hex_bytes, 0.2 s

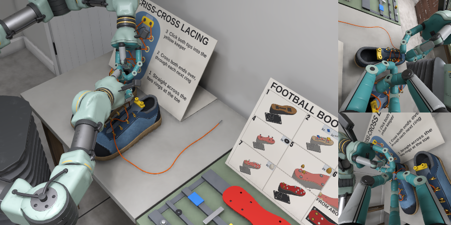R -141 798 942, 20 43 88, -10 90 -42, 11, tips 0 -13 146, 12 7 147, -12 7 147. L -131 807 993, 1 66 -75, -26 -73 -64, 12, tips 0 -29 102, 5 -5 145, -5 -5 145. Base. Camera 1000, 0 70 72, 100 0 0

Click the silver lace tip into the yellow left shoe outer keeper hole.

8017FF85F82D8397C8EC6800800800800800800800800800800800800800800800E0D800800800800800800800800800800800800
